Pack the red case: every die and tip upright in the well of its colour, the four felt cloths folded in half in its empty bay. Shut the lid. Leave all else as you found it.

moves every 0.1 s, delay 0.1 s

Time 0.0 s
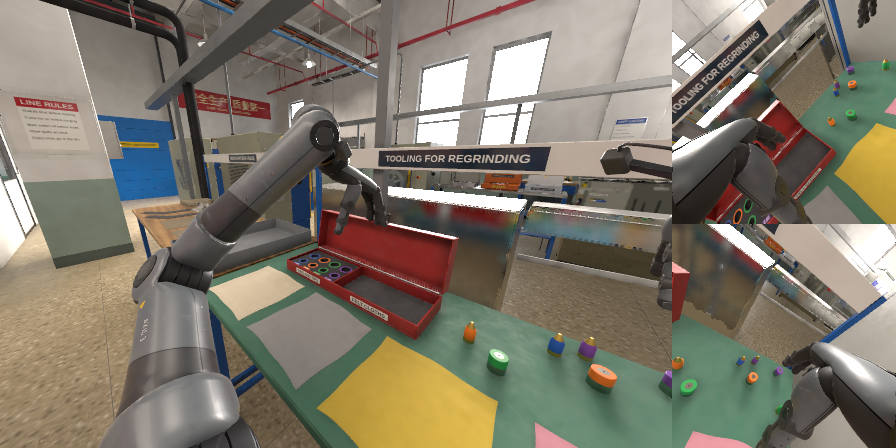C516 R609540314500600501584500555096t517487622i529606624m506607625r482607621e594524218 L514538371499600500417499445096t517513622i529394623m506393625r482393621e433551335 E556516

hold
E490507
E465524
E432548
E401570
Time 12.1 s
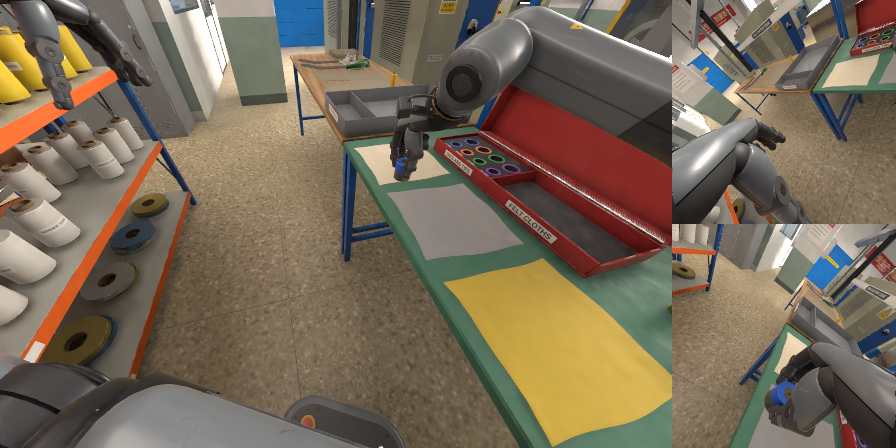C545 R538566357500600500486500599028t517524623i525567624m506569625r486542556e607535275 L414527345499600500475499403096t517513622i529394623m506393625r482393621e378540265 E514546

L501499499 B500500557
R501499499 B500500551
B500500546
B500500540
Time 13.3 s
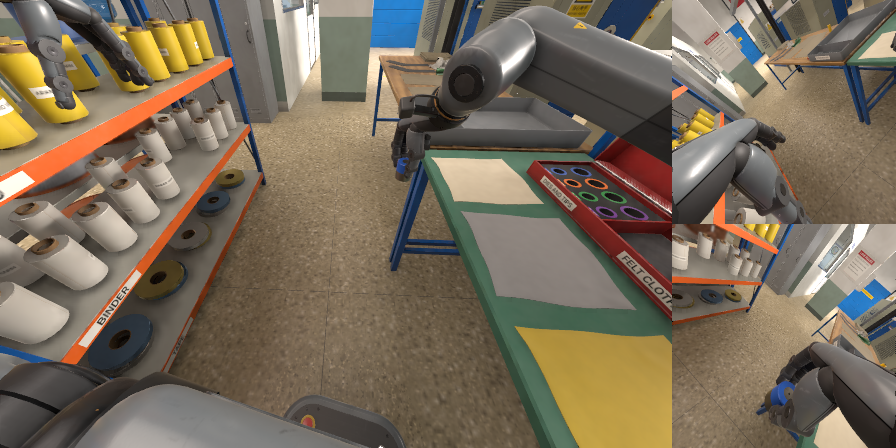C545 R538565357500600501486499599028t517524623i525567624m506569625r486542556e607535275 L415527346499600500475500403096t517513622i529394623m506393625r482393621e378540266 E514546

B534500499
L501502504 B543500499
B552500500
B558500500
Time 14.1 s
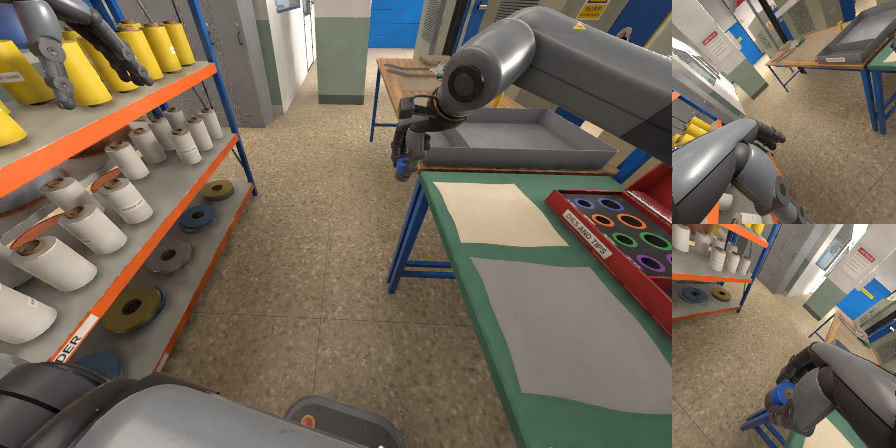C545 R538566357500600500486500599028t517524623i525567624m506569625r486542556e607535274 L415527346499600500475499403096t517513622i529394623m506393625r482393621e378540265 E514546

B565500500
B562500500
B556500500
B548500500
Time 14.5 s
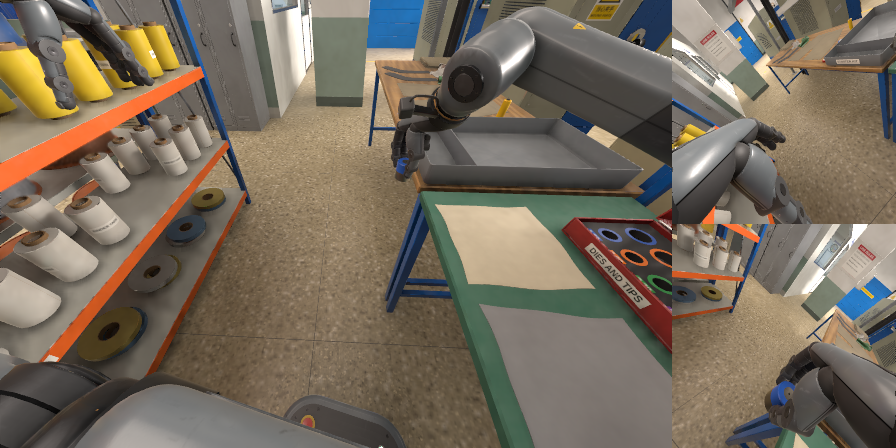C546 R538566357500600500486500599028t517524623i525567624m506569625r486542556e606535271 L415527346499600499475499403096t517513622i529394623m506393625r482393621e377540262 E514546

B539500501
B530500501
B520500500
hold
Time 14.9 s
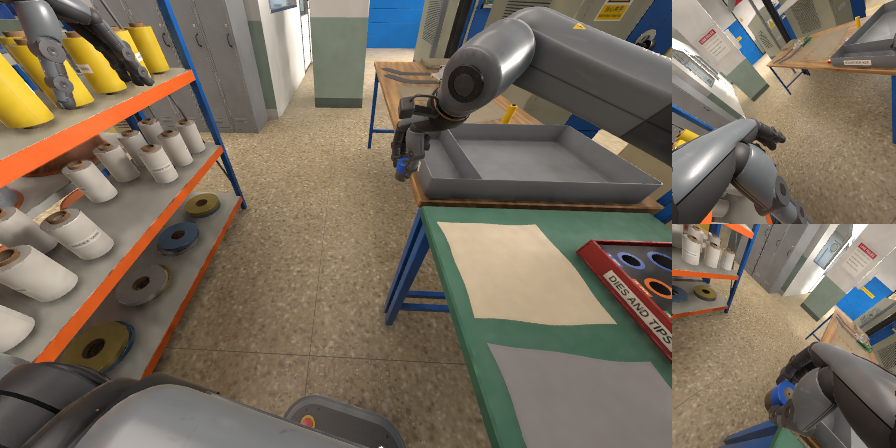C546 R538566357500600500486500599028t517524623i525567624m506569625r486542556e607535273 L415527346499600499475499403096t517513622i529394623m506393625r482393621e378540264 E514546

B501500494
B499500484
B500500471
R502500501 L502500502 B500500458
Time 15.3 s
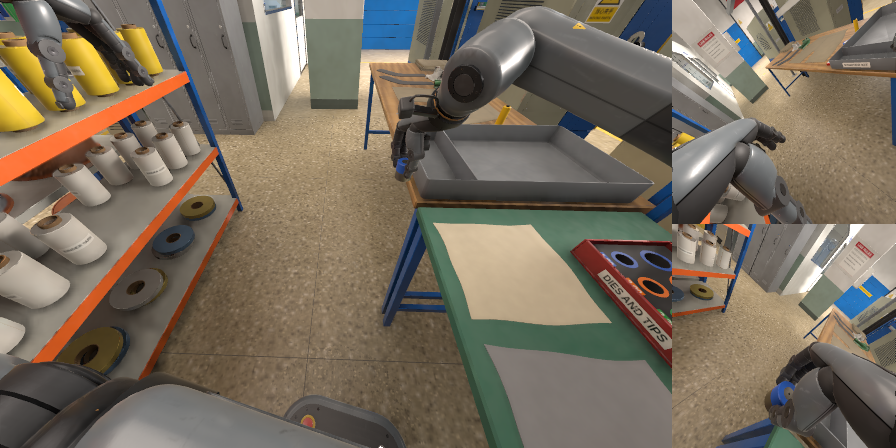C545 R538566357500600500486500599028t517524623i525567624m506569625r486542556e606535276 L415527346500600500475500403096t517513622i529394623m506393625r482393621e378540263 E514546

R503500501 L503500502 B500500447
B500500438
R501498498 L501499498 B500500432
B500500427
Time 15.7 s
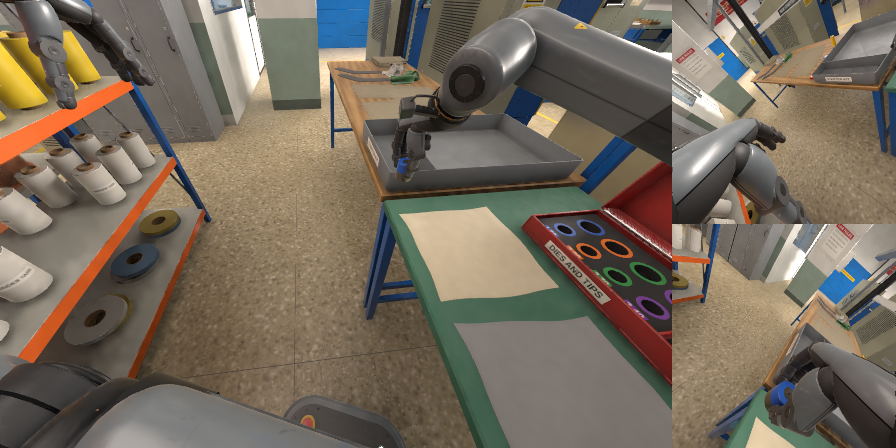C545 R539566357500600500486500599028t517524623i525567624m506569625r486542556e606535277 L415527346499600500475499403096t517513622i529394623m506393625r482393621e377540262 E514546

R501499500t503522494m500487494 L501500501 B500500423
R501499500500501500500 B500500421
B500500420
B500500423
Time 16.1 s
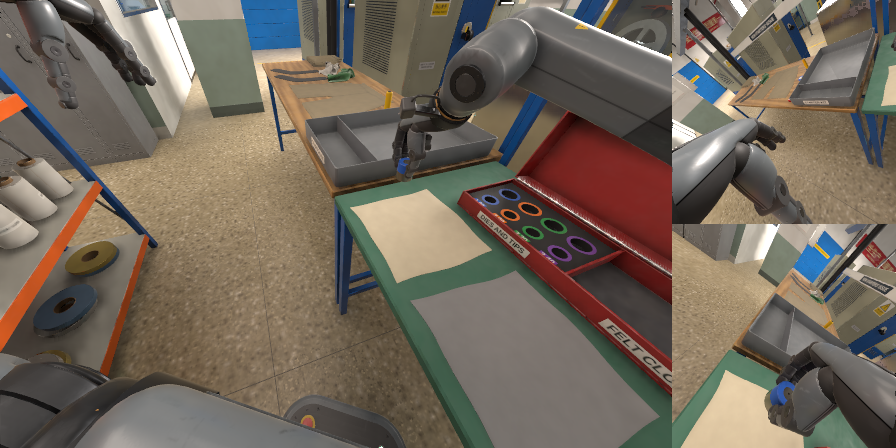C545 R539566357500600500487500599027t518524623i525567624m506568624r486542556e607535274 L415527346499600499475499403096t517513622i529394623m506393625r482393621e378540265 E514546

B500500428
B500500435
L499500499 B500500442
B500500452
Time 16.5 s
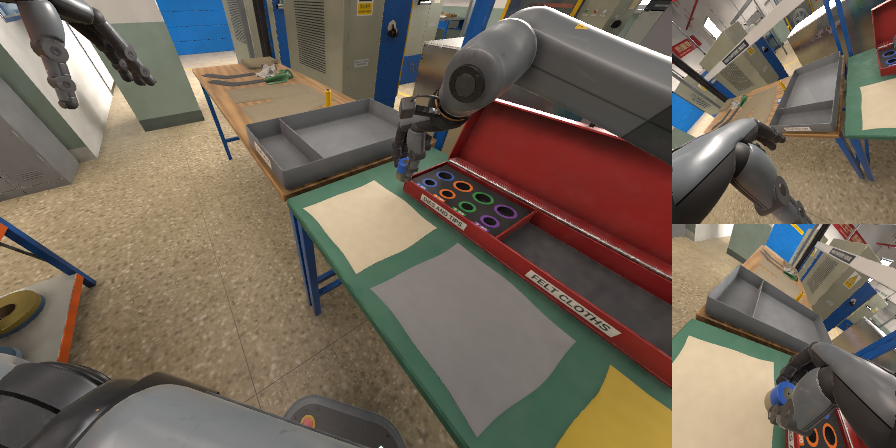C545 R539566357500600500487500599027t518524623i525567624m506568624r486542556e606535276 L415527346499600499475499403096t517513622i529394623m506393625r482393621e377540263 E514546

R499498499 B500500463
L498500499 B500500475
R498499500 B500500488
R497499500500499500500t501522494m500488495 L498500498
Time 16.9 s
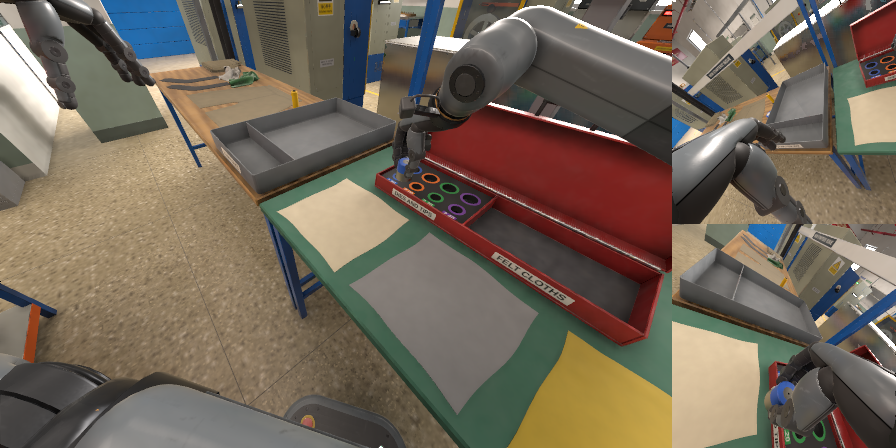C545 R538566357500600500487500599027t518524623i525567624m506568624r486542556e607535274 L415527346499600499475499403096t517513622i529394623m506393625r482393621e378540265 E514546

hold
L499499499
hold
hold
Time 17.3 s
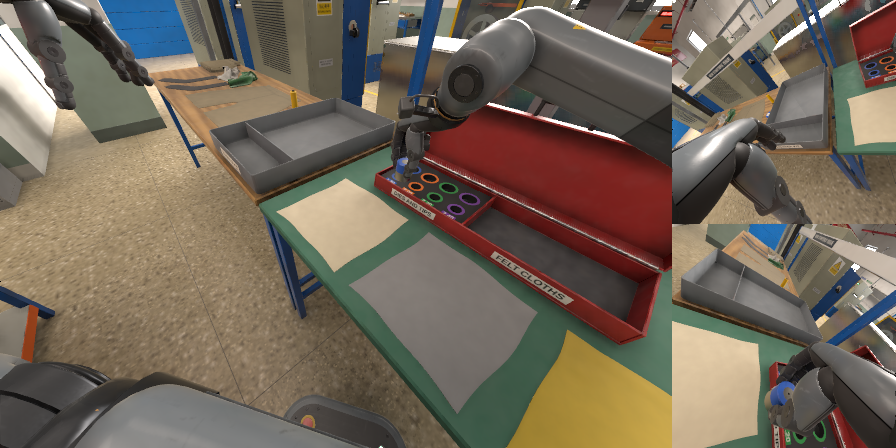C545 R538566357500600500486500599028t517523623i525567624m506568624r486542556e607535274 L415527346499600500475499403096t517513622i529394623m506393625r482393621e378540265 E514546

hold
R500499500
R502499503
R504500507500501500500
R507502513500503500500
R509503519500504500500
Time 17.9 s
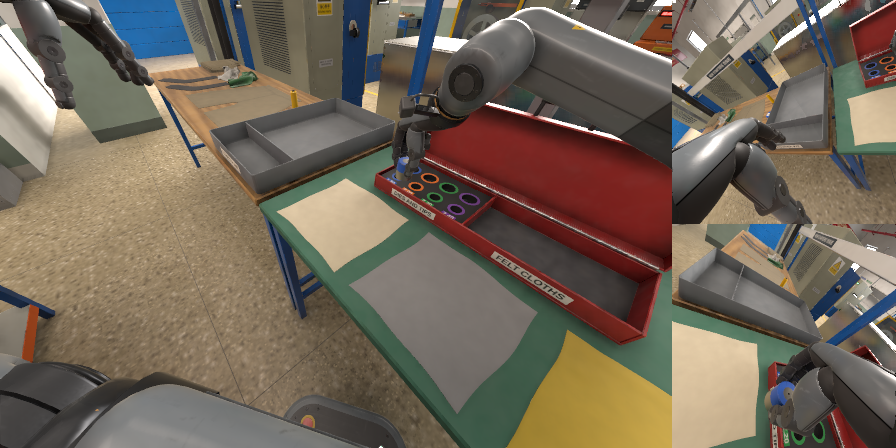C545 R539566359500600500487500599028t517523623i525567624m506568624r486542556e606536275 L415527346499600500475499403096t517513622i529394623m506393625r482393621e378540265 E514546

R512504526500504500500
R514506531500505500500
R517507536500506500500
R519507539501506500500
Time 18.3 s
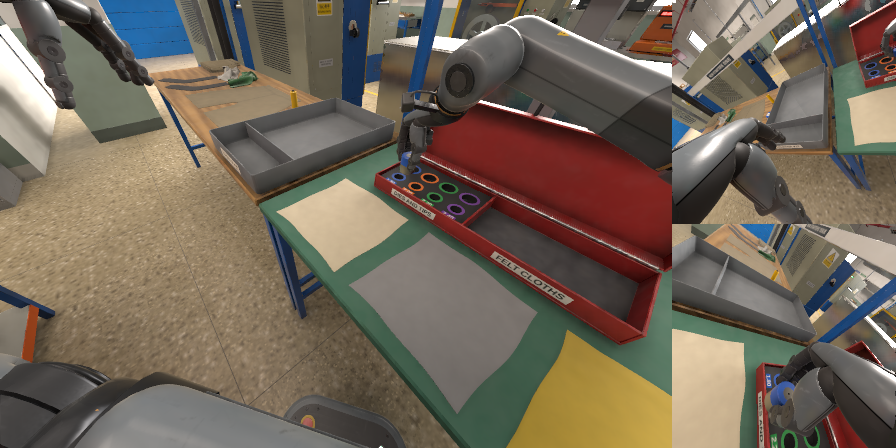C545 R546569373499600499495501600028t517523623i525567624m506568624r486542556e602537280 L415527346499600500475499403096t517513622i529394623m506393625r482393621e378540265 E514546

R520507541501506500500
R520507541501507500500
R520508540501508500500
R519510539501507499500
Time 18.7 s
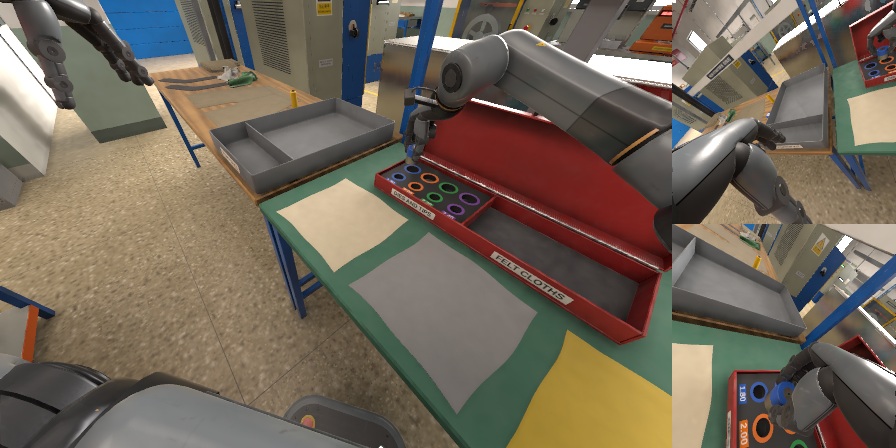C545 R554573388499600499504501600028t517523623i525567624m506568624r486542556e592540287 L415527346499600500475499403096t517513622i529394623m506393625r482393621e378540265 E514546

R516514534501506499500
R512519527501504500500
R508522517501502500500
R504521508
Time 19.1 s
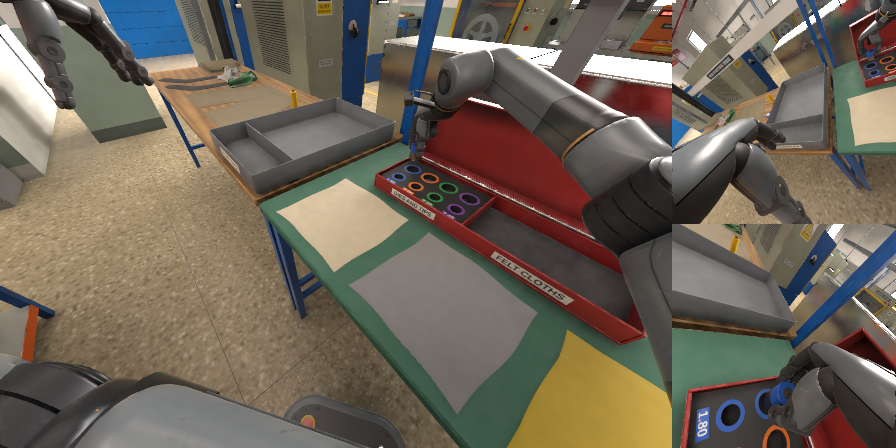C546 R561581402499600499511501599028t517523623i525567624m506568624r486542556e582543293 L415527346499600500475499403096t517513622i529394623m506393625r482393621e378540265 E514546

R501515503
R500510500
hold
hold
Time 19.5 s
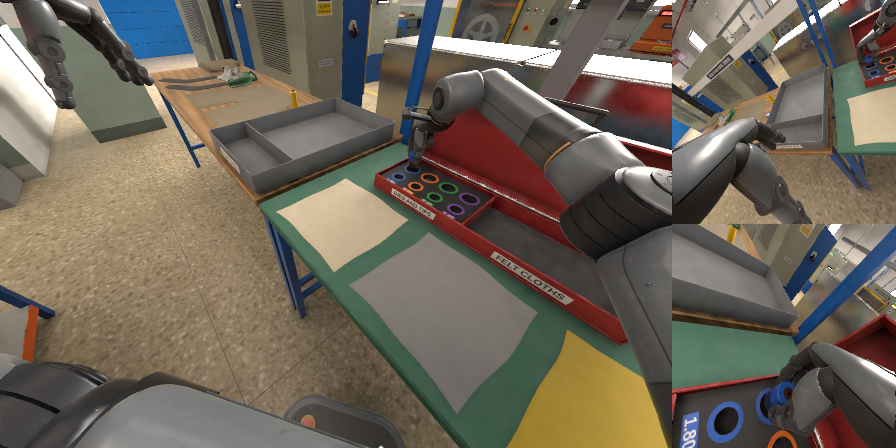C545 R561587403500600500511500599028t517523623i525567624m506568624r486542556e582546293 L415527346499600500475499403096t517513622i529394623m506393625r482393621e378540265 E514546

Rt500522494m500488496
hold
hold
R500499500
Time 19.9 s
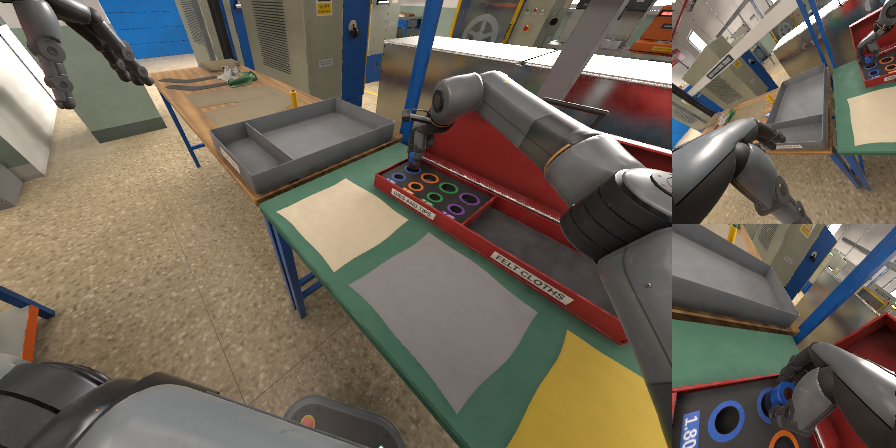C545 R561587403500600500511500599028t516524623i525567624m506569625r486542556e582546293 L415527346499600500475499403096t517513622i529394623m506393625r482393621e378540265 E514546

hold
R500500499
R499501498
R500503499
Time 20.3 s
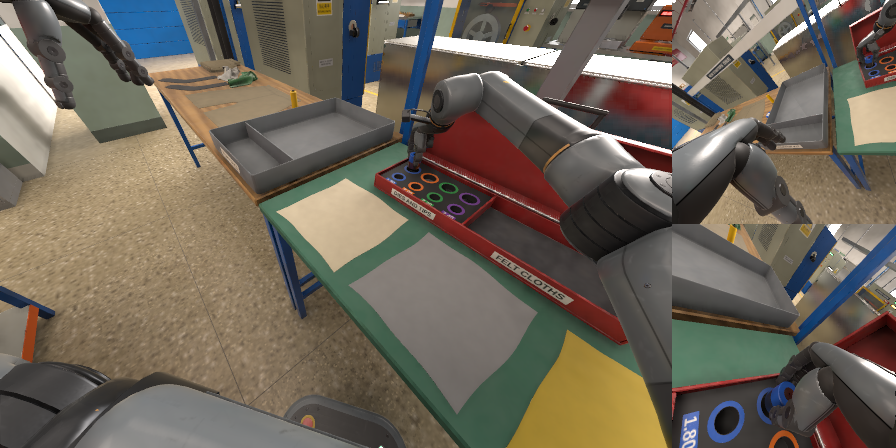C545 R561587402500600500511500599028t515524623i525567624m506569625r486542556e582546293 L415527346499600500475499403096t517513622i529394623m506393625r482393621e378540265 E514546

R500504499t503522494m500487495
R500504499
R500504499
R501504500
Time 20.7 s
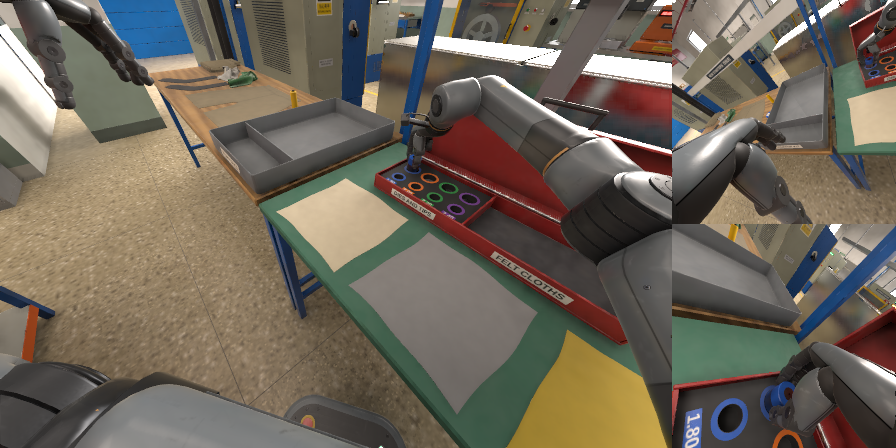C545 R561589402500600500512500599028t516524623i525567624m506569625r486542556e583547293 L415527346499600500475499403096t517513622i529394623m506393625r482393621e378540265 E514546

R500505500
R499505500
R500504499
R500503499
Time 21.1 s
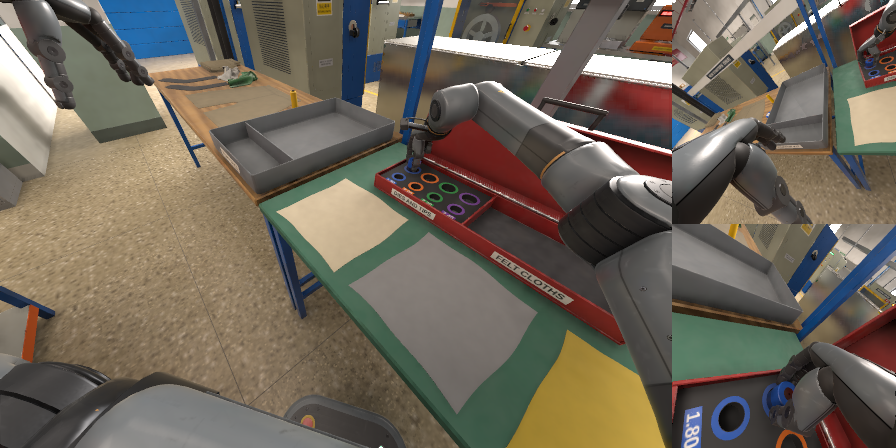C545 R561592402500600500512500599028t516524623i525567624m506569625r486542556e583548293 L415527346499600500475499403096t517513622i529394623m506393625r482393621e378540265 E514546

R500503499
R499504500
R499504500
R500499500
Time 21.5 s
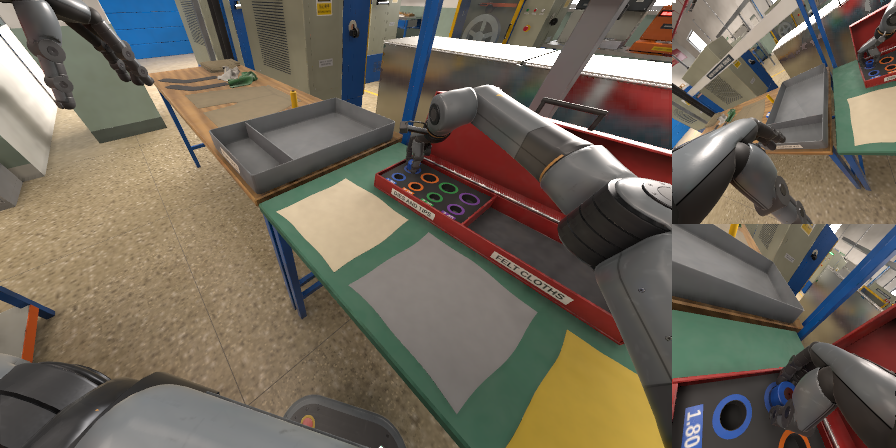C545 R561593403500600501512500599028t516524623i525567624m506569625r486542556e583549293 L415527346499600500475500403096t517513622i529394623m506393625r482393621e378540265 E514546

hold
hold
hold
hold
hold
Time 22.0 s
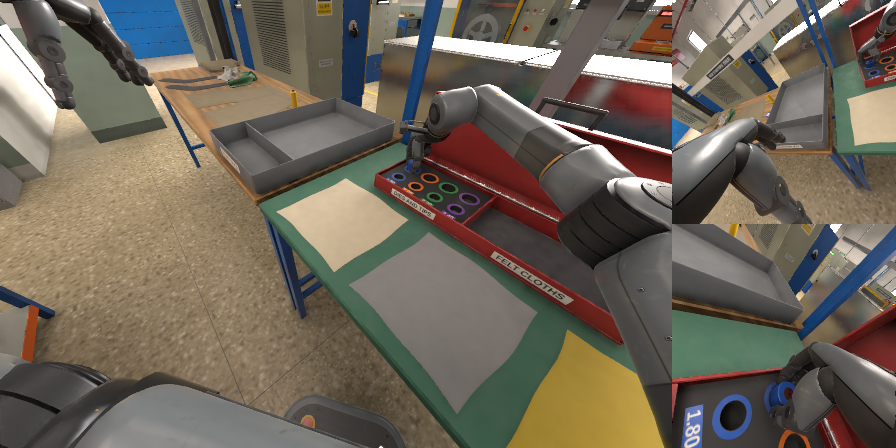C545 R561593403500600500511500599028t516523623i525567624m506568624r486542556e583548293 L415527346499600500475499403096t517513622i529394623m506393625r482393621e378540265 E514546

R499500499t503517496i500493498m500490496
Rt501506499i500498499m500497499
Rt500499500i500501500m500501500
Rt500499500i500501500m500501500
Rt500498500i500501500m500501500
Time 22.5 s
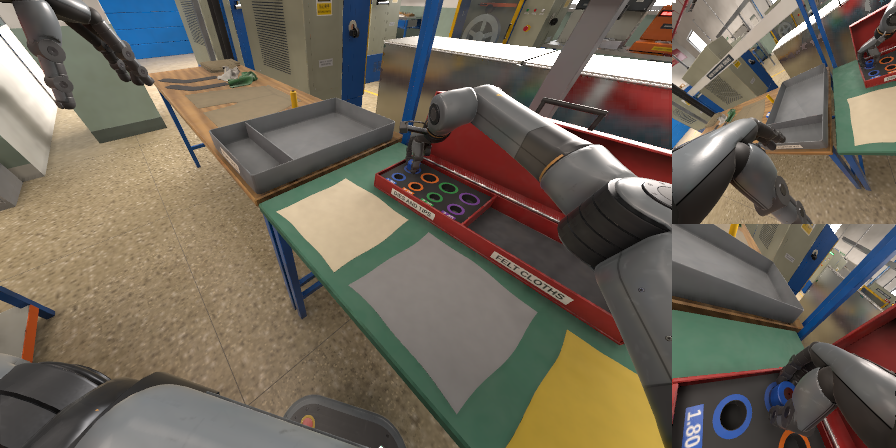C545 R561593402500600500512500599031t516522623i525568624m506570625r486542556e583548293 L415527346499600500475499403096t517513622i529394623m506393625r482393621e378540265 E514546

R500500500t500498500i500502500m500502500
Rt500494500i501506500m500505500r500499502
Rt500493500i501508500m500508500r500499505
Rt500496500m500508500r500499505
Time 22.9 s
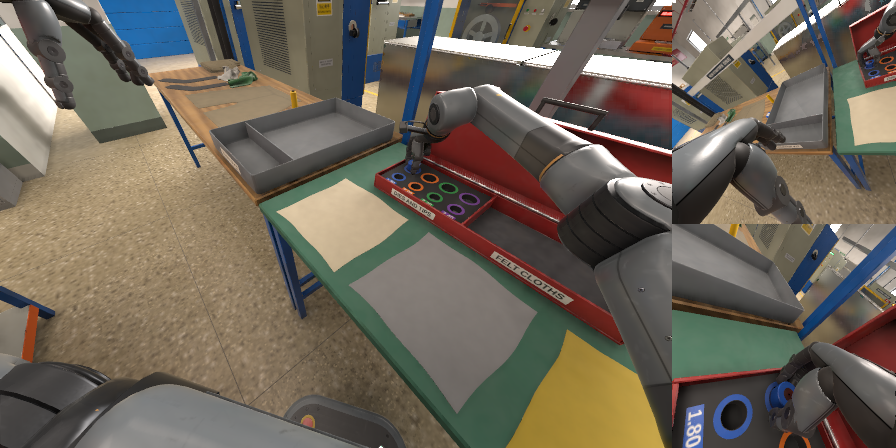C545 R561593402500600500511500599038t516518623i526572624m506573625r487542557e583548293 L415527346499600500475499403096t517513622i529394623m506393625r482393621e378540265 E514546

Rm500506500r500499506
Rr500499505
Rt501501500r500499504
Rr500500503
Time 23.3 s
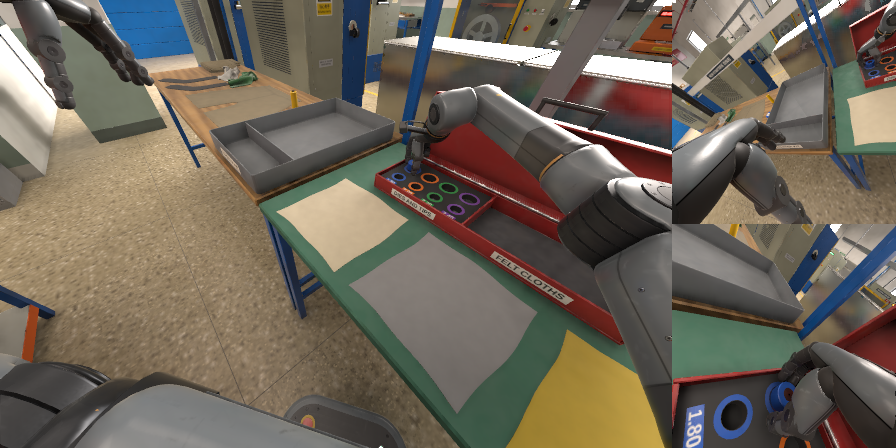C545 R561593402500600500511500599046t516516623i526577624m506580625r487540565e583548293 L415527346499600500475499403096t517513622i529394623m506393625r482393621e378540265 E514546

Rm500499500
hold
R500499500t500496500i500504500m500502500
R500494500t500493500i501508500m500506500
R500487500i501509500m500505500
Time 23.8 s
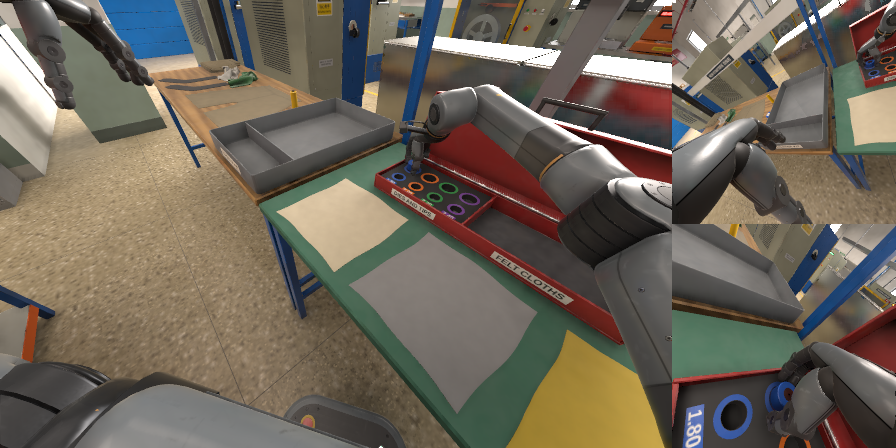C545 R561592402500600500512500599051t517514623i526579624m506582625r487541567e583548293 L415527346499600500475499403096t517513622i529394623m506393625r482393621e378540265 E514546

R500477500i501509500m500502500
R501469498i500504500
R509466488500502500500i500499500
R518468476500505500500
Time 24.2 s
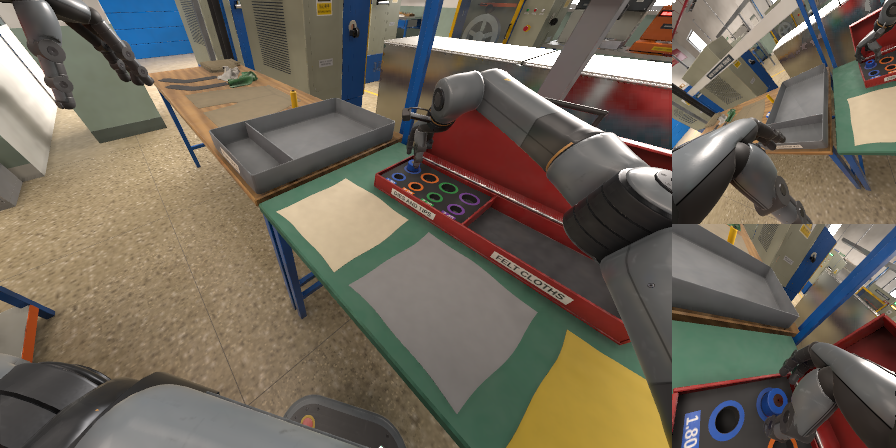C545 R561582402500600500512500599059t517510623i527587624m506584625r487541567e585543292 L415527346499600500475499403096t517513622i529394623m506393625r482393621e378540265 E514546

R527479465500507500500
R532491459499507500500i500499500
R533499456499508500500
R533500456499508500500
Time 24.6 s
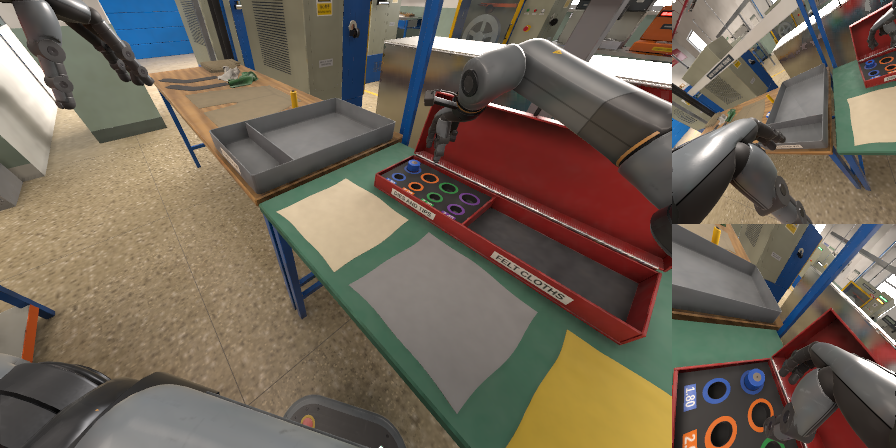C545 R573574387500600501521499598059t517509623i527585624m506584625r487541567e603539279 L415527346499600500475499403096t517513622i529394623m506393625r482393621e378540265 E514546

R533499455499508500500
R533498455499508501500
R533499456499508501500
R533499456499508500500
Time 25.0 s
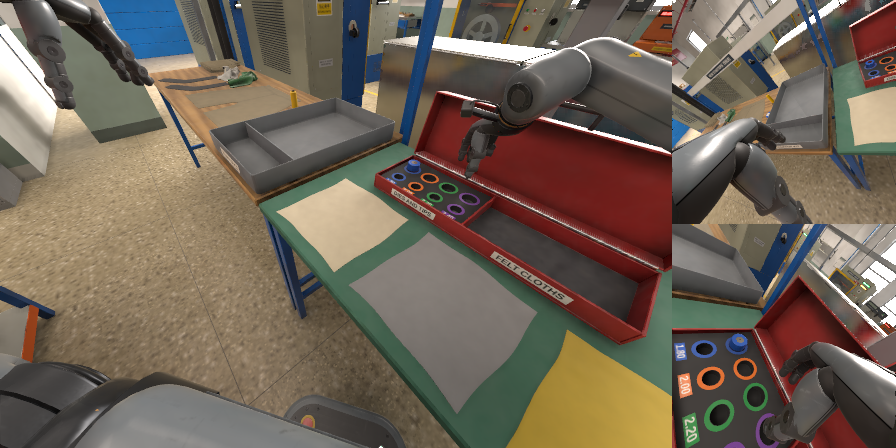C545 R586574368500600501533499594058t517509623i527584624m506584625r487541567e617536261 L415527346499600500475499403096t517513622i529394623m506393625r482393621e378540265 E514546

R532499456499508500500
R532499456499508500500
R533499456499508500500
R534499455499508500500
